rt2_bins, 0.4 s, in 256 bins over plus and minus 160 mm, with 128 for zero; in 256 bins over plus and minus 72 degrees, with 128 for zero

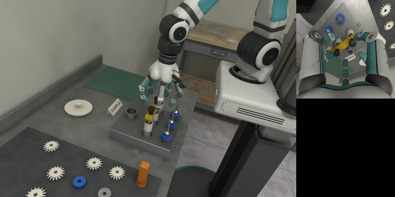R 361 217 214, 2 -2 -100, 100 -10 2, 78, tips 0 -48 146, 44 -15 147, 27 38 146, -27 38 146, -44 -15 147. Base. Camera 274 879 638, 15 -82 -54, -95 -27 15

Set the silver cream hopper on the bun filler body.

0 125 206 130 128 128 128 74 128 117 128 139 124 128 135 137 128 121 137 128 117 124 128 128 128 128
